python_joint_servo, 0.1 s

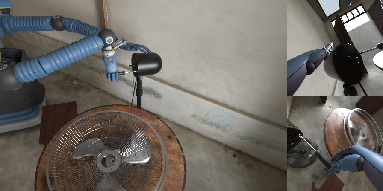R joints 153 53 -112 67 94 -105 95, 879 -585 850, -6 43 -90, 4 -90 -43, 21, tips 13 26 144, 24 62 143, 6 62 143, -10 47 134. L joints 126 -15 -91 36 85 -10 32, 1055 -465 817, 32 -69 -65, -65 34 -68, 15, tips 62 -120 84, 29 -147 125, -12 -153 129, -19 -142 126. Torso joints 12. Camera 765 -1476 1616, 23 65 -73, 96 -29 5
right.servo_j([2.676, 0.923, -1.959, 1.162, 1.645, -1.836, 1.656])
right.gripper.move(0.021)
right.move_thumb(0.013, 0.026, 0.144)
right.move_index(0.024, 0.062, 0.143)
right.move_middle(0.006, 0.062, 0.143)
right.move_ring(-0.010, 0.047, 0.134)
left.servo_j([2.208, -0.264, -1.597, 0.627, 1.476, -0.168, 0.550])
left.gripper.move(0.015)
left.move_thumb(0.062, -0.120, 0.084)
left.move_index(0.029, -0.147, 0.125)
left.move_middle(-0.012, -0.153, 0.129)
left.move_ring(-0.019, -0.142, 0.126)
torso.move(0.012)

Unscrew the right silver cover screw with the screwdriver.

right.servo_j([2.736, 0.884, -2.049, 1.275, 1.432, -1.852, 1.704])
right.gripper.move(0.006)
right.move_thumb(0.018, 0.054, 0.141)
right.move_index(0.021, 0.042, 0.135)
right.move_middle(0.005, 0.051, 0.138)
left.servo_j([2.203, -0.273, -1.567, 0.617, 1.559, -0.235, 0.454])
left.gripper.move(0.000)
left.move_thumb(0.062, -0.121, 0.084)
left.move_index(0.030, -0.129, 0.135)
left.move_middle(-0.019, -0.139, 0.136)
left.move_ring(-0.016, -0.131, 0.133)
torso.move(0.010)
